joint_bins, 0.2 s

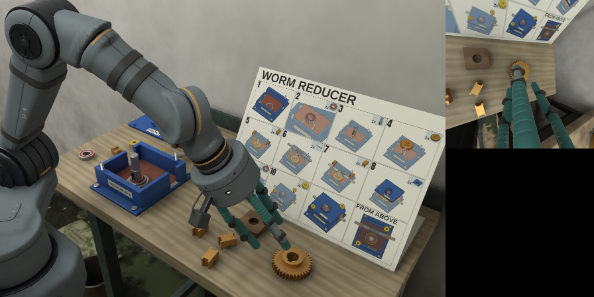R joints -45 116 20 104 16 35 -142, 388 -320 82, 35 -35 -87, 59 -63 50, 58. Torso joints 656. Camera -104 -605 629, 65 53 -54, 62 -78 -1

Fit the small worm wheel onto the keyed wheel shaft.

129 130 132 123 134 128 121 116 128
